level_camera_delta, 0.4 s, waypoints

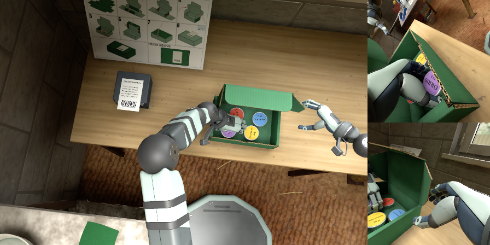R 392 910 228, -69 72 11, -16 -30 94, 51, tips 12 8 105, 17 72 105, 3 71 105, -11 72 102. L 176 1026 209, 0 100 2, -100 0 9, 69, tips 13 2 105, 17 -82 106, 4 -78 105, -11 -81 102. Base. Camera 1040, 1 97 22, 100 -1 0

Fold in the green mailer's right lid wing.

R456507497525477507499t500500500i502498500m500500500r500500500 L497516499498499505505t501498500i501501500m495484501r500500500 B500500500
